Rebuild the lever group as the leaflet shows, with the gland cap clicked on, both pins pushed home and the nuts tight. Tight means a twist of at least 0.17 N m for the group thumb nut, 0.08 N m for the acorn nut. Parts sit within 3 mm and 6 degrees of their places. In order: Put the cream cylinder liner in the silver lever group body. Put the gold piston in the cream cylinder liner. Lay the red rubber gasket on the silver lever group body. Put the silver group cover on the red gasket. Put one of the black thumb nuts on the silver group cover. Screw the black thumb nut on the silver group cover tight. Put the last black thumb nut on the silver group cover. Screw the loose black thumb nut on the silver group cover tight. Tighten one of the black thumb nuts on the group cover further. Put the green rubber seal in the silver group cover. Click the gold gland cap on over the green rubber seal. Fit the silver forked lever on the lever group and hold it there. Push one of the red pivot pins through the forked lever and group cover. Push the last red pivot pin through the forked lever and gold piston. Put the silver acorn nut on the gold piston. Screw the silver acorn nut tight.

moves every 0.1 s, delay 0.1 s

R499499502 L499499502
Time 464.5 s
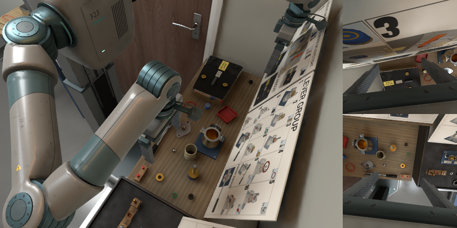C556 R496651326500600500447500415128e438615274 L603656419500600500447500415128e529551400

Le504497505
Le507490512
Le510483519
L500500502e511480523
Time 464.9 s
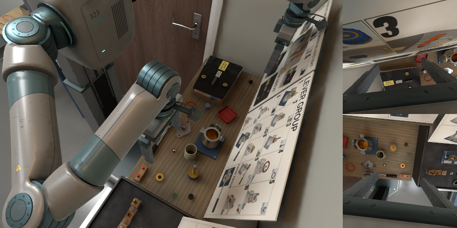C556 R496651326500600500447500415128e438615274 L603656419500600500447500415128e529550401

Le512481524
R500499501 L500499501
R500499501
hold
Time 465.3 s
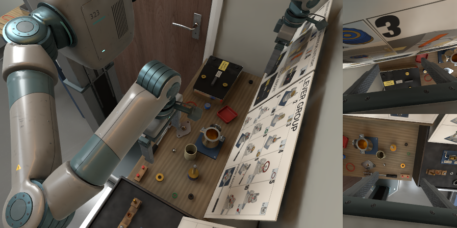C556 R496651326500600500447500415128e437615274 L603656419500600500447500415128e532543408

hold
hold
hold
hold
B495495505
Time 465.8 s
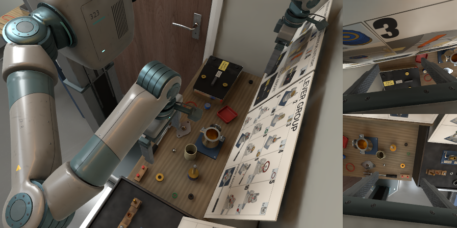C556 R496651326500600500447500415128e438615274 L603656419500600500447500415128e532542409

B487486515
B477474528
B470464537
B464457544
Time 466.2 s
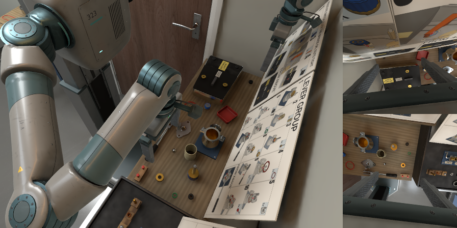C556 R495651328499600500451500413128e437615272 L598657425499600500451500413128e526542411

B460453548
B460453549
B463455547
B468462541
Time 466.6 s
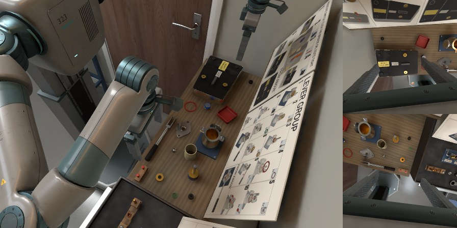C556 R482651330500600500464500407128e436615266 L570656441500600500464500407128e500542418

B474471532
B483482520
B493492508
hold
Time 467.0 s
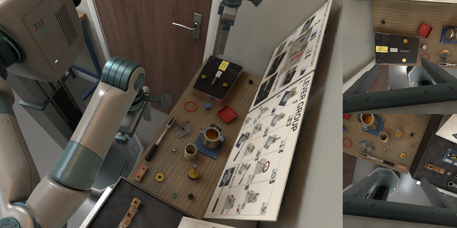C556 R477651330500600500472500404128e436615264 L556656448500600500472500404128e491543420

hold
hold
hold
hold
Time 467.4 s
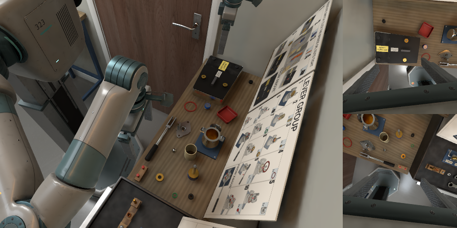C556 R479651331499600500472500404128e436615264 L557657449500600500472500404128e491543420

hold
hold
hold
hold
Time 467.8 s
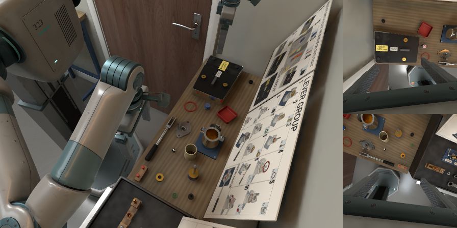C556 R477651330500600500472500404128e435615264 L556656448500600500472500404128e490542419

hold
hold
hold
L500499501
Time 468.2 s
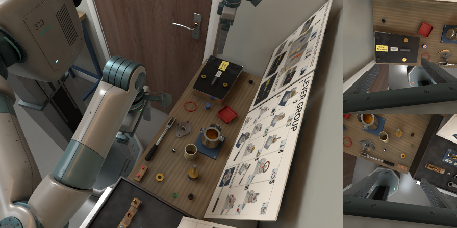C556 R478651330500600500472500404128e435615264 L556656449500600500472500404128e490542419

L504498502
L510496503499501499500e506509500
L518492504e509513500
L525488504498503498500e511518499
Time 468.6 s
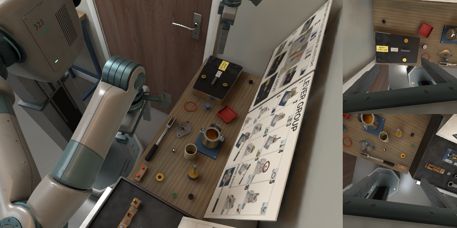C556 R478651330500600500472500404128e435615264 L557656449500600500472500404128e491543420

L532484503498504497500e513522499
L538480502498506496500e515526499
L541477499499508496500e516529499
L543474494499511497500e518533500
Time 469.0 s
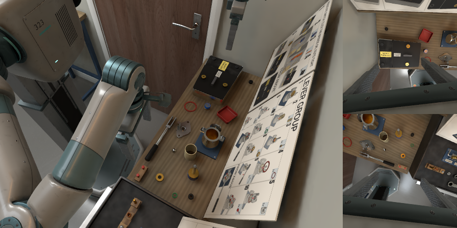C556 R478651330500600500472500404128e435615264 L567651450503600498468499405128e494548419

L541474488499514497500e519536500
L537475482499518498500e518538500
L530477475500521500500e517540500
L523481469501523502500e516542501
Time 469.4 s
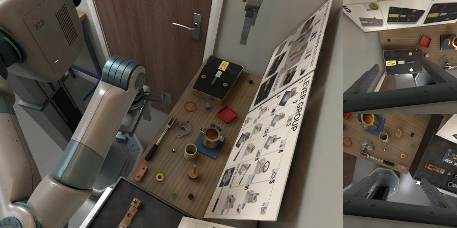C556 R478651330500600500472500404128e435615264 L581643447505600497455499411128e499558419

L514487463502525504500e514541501
L505494460503526506500e512541501
L496500459504526508500e511537502
L488505460504525509500e511536501
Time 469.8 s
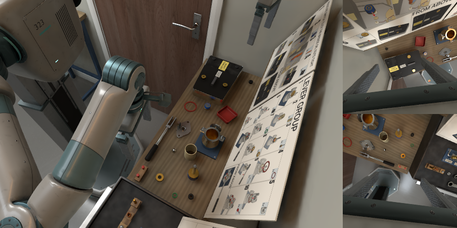C556 R478651330500600500472500404128e435615264 L587638435500600498433499426128e503570418

L483510464504524511500e508533504
L479512469504521511500e509531504
L479513475504518511500e506525507
L480512481503515509500e506520505
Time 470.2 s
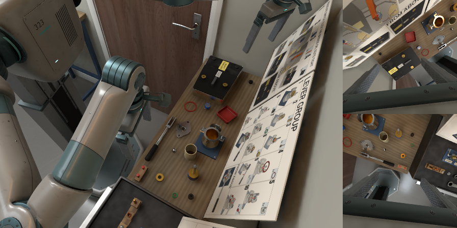C556 R478651330500600500472500404128e435615264 L584640423489599505416494447128e505581417

L484509487502511507500e506514507
L488505493e506510506
L493502498500503502500e506506507
hold
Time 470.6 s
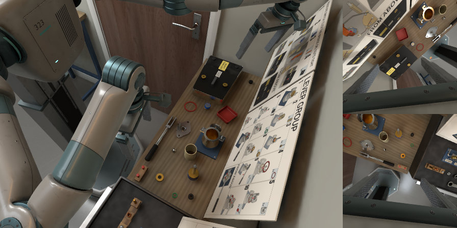C556 R478651330500600500472500404128e435615264 L579644417482598510410488459128e506586416

hold
L498500502500500500500
hold
hold
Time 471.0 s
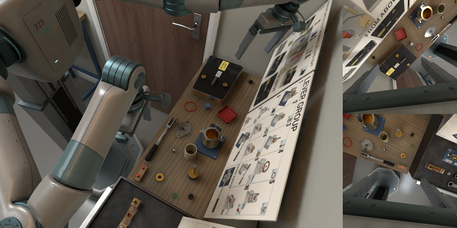C556 R478651330500600500472500404128e435615264 L578644417481598510409487460128e506586416

L498499503
L499500506501500499500
L501500512503499498500
L503500519506499497500
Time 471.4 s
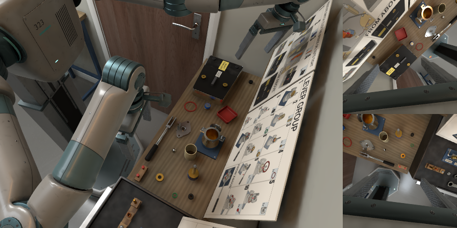C556 R478651330500600500472500404128e435615264 L579644417482598511409487460128e506586416

L506499526509499496500e506509507
L508498532512499495500e507512507
L510496537514499494500e507515507
L512492541516500493500e506515506
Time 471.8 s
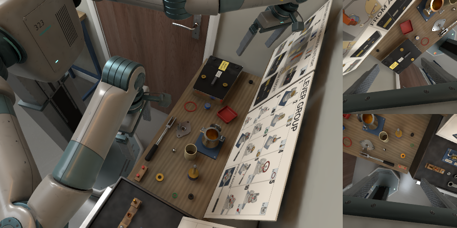C556 R477651330500600500472500404128e435615264 L581644425485597521410495458128e506589416

L512489543518500492500e505517504
L512485543519501492500e504517504
Re501500501 L512481541521501491500e502519503
Re501499501 L512476538521502491500e502519503
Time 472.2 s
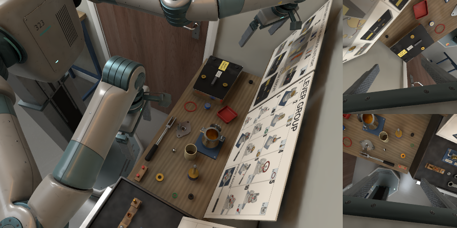C556 R478651330500600500472500404128e435615264 L586640439494591542410514459128e506595416

L511473534522502491500e501519503
L510471528521503491500e502518502
L509470522520503491500e499518501
L508470516519504492500e499516501
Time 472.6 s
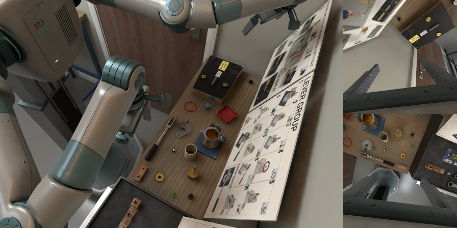C556 R478651330500600500472500404128e435615264 L590631449504578562411531467128e505602415

L506471511518504493500e498514500
L505473508516504493500e499513500
L503477505514503494500e500511501
L502481503511503496500e500508502
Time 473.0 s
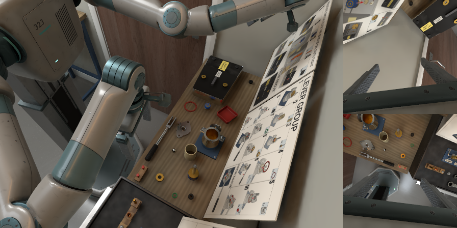C556 R478651330500600500472500404128e435615264 L592623451512566574413542476128e505606414

L501486501508502497500e500504502
L500490501e501500503
L499495501502501499500
hold
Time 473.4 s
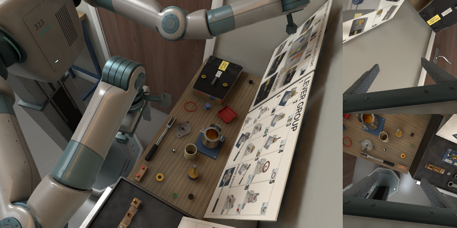C556 R478651330500600500472500404128e435615264 L593619451516559579414547482128e504609413

hold
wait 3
L498499503
L497499504
hold
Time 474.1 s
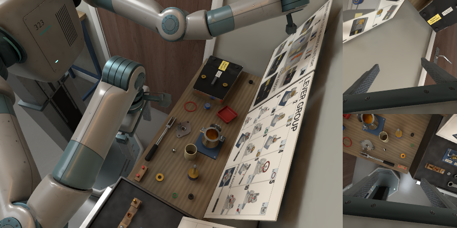C556 R478651330500600500472500404128e435615264 L593618451516559579414547483128e504610413

hold
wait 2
L498498502501500499500
L499494501503501499500
L500488499507502497500
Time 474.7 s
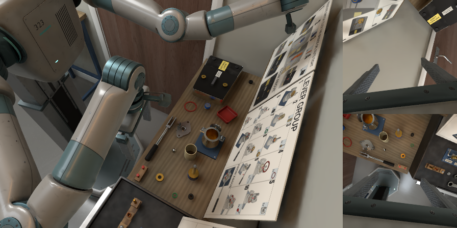C556 R478651330500600500472500404128e435615264 L593618452516559579414547483128e504610413

L501480495512504496500e499509501
L501474490516506494500e498515499
L501470485519507493500e496519500
L500469480520508493500e495519498
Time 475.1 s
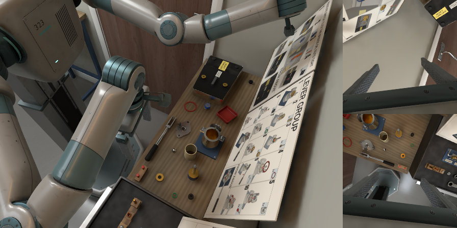C556 R477651330500600500472500404128e435615264 L594613450522549584415552491128e503614412

L498470476520508493500e494519497
L497473474518508494500e494517497
L496479476515507495500e496514498
L497485483510505496500
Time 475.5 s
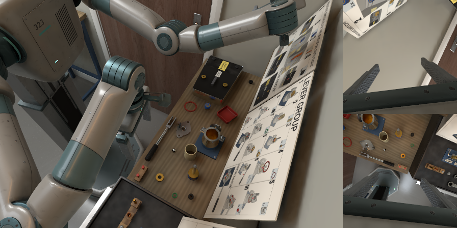C556 R477651330500600500472500404128e435615264 L594604442532528590419558511128e500621411

L498492491
hold
hold
hold
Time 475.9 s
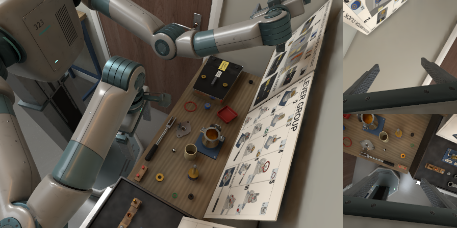C556 R478651330500600500472500404128e435615264 L593600437537519591422559520128e499624410

hold
L500496504502500499500
L504488509506502497500
L510476516512505493500e507515518
L513464518517508490500e508524527
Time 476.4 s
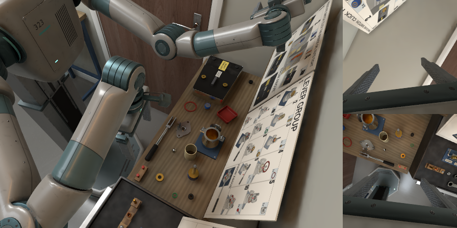C556 R477651330500600500472500404128e435615264 L594598438538515591423560522128e499624411

L513458514521510488500e509528532
L509462507521510490500e507527530
L505472502516507493500
L501484500510504496500
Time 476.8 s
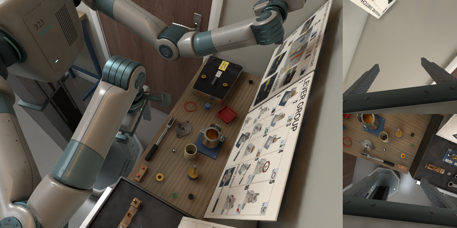C556 R478651330500600500472500404128e435615264 L598586442548491587434561543128e501633420

hold
hold
hold
L499499502
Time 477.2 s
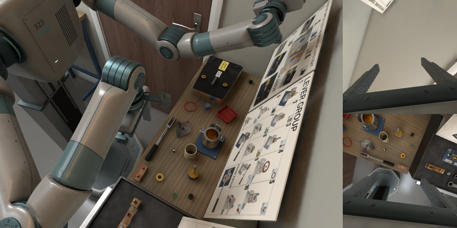C556 R478651330500600500472500404128e435615264 L599584441549484585436560548128e502636423

hold
L499497501501501499500
L500492499505503498500
L502483494512506495500e503511517
L504476486520509494500e504518527
L503475478525512493500e505523534
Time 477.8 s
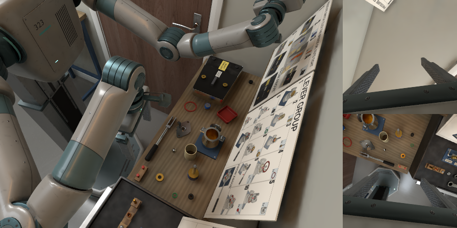C556 R478651330500600500472500404128e435615264 L599582441551479583439559553128e502638424

L501479473525512494500e503523533
L499486476520510495500e501518526
L498492484e501509515
hold
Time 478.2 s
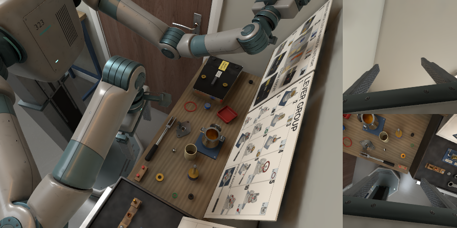C556 R478651330500600500472500404128e435615264 L600575432559454566451545575128e502646436

hold
hold
hold
hold
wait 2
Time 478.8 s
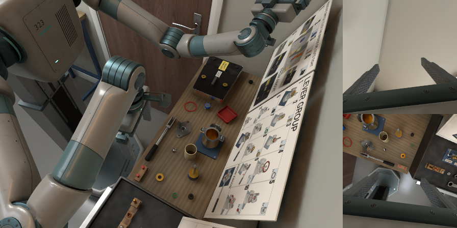C556 R478651330500600500472500404128e435615264 L600574431559452564452543576128e503647436

L499498502
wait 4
L498498501
L497495498501501499500
L495491493502502498500e503496503
L493486487503503497500e504494506
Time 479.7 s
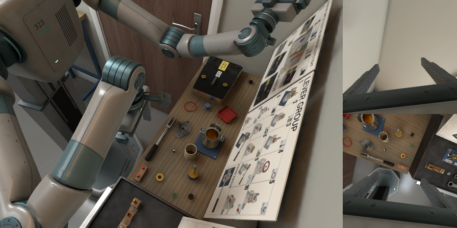C556 R478651330500600500472500404128e435615264 L600573430560451564453543577128e503646436

L491482482505504495500e507491508
L489479476506506494500e508490510
L486477470507507494500e509489512
L484477465509508493500e511487514
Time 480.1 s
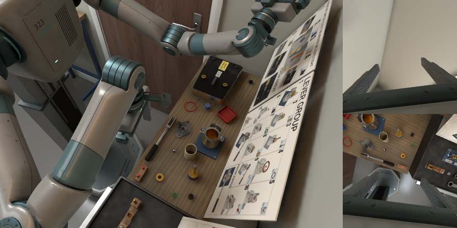C556 R478651330500600500472500404128e435615264 L598569425560446559458542581128e504645439

L482478460510509493500e512485516
L481482457512509493500e512485517
L480488455513510494500e512484519
L479494454514510495500e512483522
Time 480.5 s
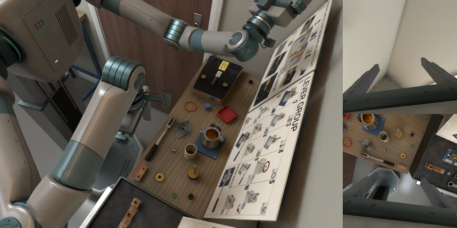C556 R478651330500600500472500404128e435615264 L593562412560436547469535588128e508641444

L480502454516510496500e512483522
L481509456516510496500e511483523
L484518459517509497500e510484524
L486524463518509499500e510483524
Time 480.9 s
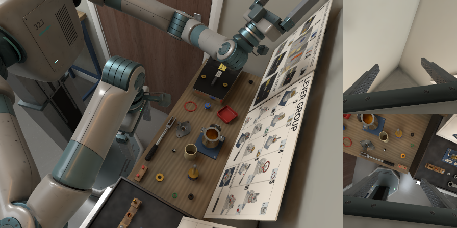C556 R478651330500600500472500404128e435615264 L587562396561426529480521596128e511636451

L489531468518507500500e509483524
L492536475518506501500e508484524
L494540481517505502500e507485523
L497542487516504503500e506486521
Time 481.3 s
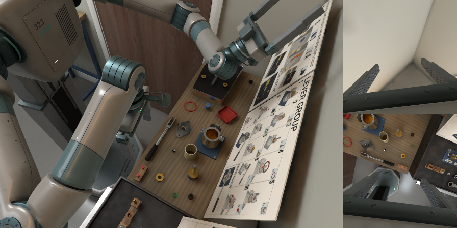C556 R478651330500600500472500404128e435615264 L583571384562422509489502599128e514630459

L499542492515503504500e505487520
L500540497514502504500e504489519
L501537500512501504500e503490516
L501532503510501503500e502493514
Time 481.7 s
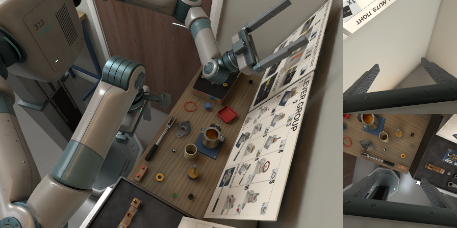C556 R478651330500600500472500404128e435615264 L582585380565424493493484599128e516626467

L501527504508500503500e501494510
L501520505506500502500e501495507
L500513503504500502500
hold
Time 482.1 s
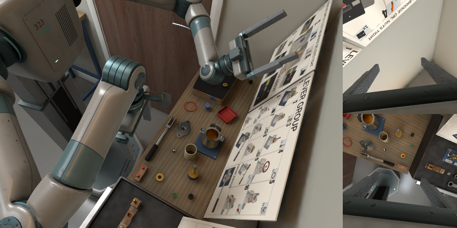C556 R478651330500600500472500404128e435615264 L583595381567428485494474596128e517623472

hold
hold
L499499502
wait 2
L499499501
